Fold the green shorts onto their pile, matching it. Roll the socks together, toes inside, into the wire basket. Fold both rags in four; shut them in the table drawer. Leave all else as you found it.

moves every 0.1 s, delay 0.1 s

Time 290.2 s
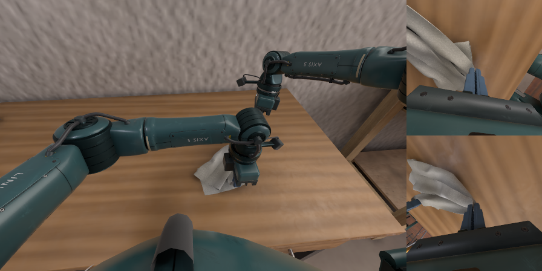C545 R543604364487598483526519595003e588528312 L523611317500600500507500400002e449555304 E493545

L499493501
R500499500
hold
hold
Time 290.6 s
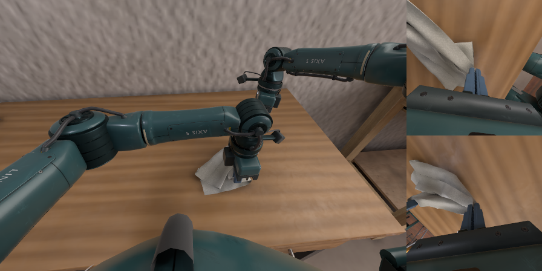C545 R543602364487598484526519595003e588527311 L523608317500600500508500400002e448553304 E493545

hold
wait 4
R500493500501500500500 L497493500
R500484499502499500500 L493484501500500499500
R500473498503498501500 L488473502501500498500
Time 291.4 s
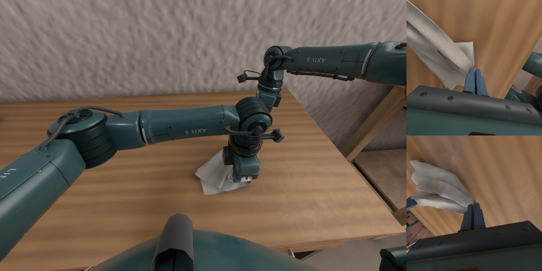C545 R542600364487598485526518595003e588526311 L522606317500600499508499400002e448553304 E493545

R499467497504498501500 L485467503501500497500
R499465497504498501500 L482464505500499497500
R498466496504497501500 L481464506500499497500
R498467495504497501500 L480465506500500497500
